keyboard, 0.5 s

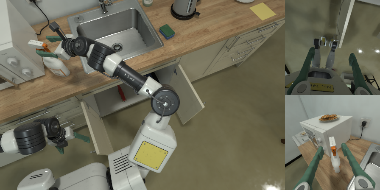R -431 562 463, -89 34 31, 32 -2 95, 66. L -353 850 62, 9 98 -19, 92 -1 40, 124. Camera 1571, 0 93 37, 100 0 0

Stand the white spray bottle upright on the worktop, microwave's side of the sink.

R> d81 r24 s28
